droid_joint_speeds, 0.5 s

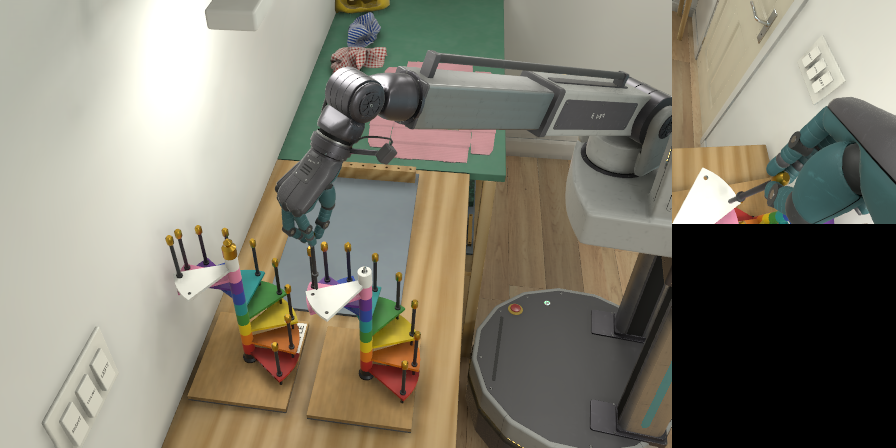R joints -49 112 302 3 -77 -5, 568 647 1242, -2 -2 -100, 58 82 -3, 4, tips 15 38 122, 23 55 121, 6 58 123, -8 29 64, -17 31 56. Torso joints 648. Base. Camera 290 1380 1966, 23 -71 -67, -96 -27 -4

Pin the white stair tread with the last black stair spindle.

[0.00, -0.02, 0.001, 0.00, 0.02, 0.00, 1.00, 0.000, 0.000, 0.000, 0.000, 0.000, 0.000, 0.000, 0.000, 0.000, 0.000, 0.000, 0.000, 0.000, 0.000, 0.000, 0.000, 0.000, 0.000, 0.000]
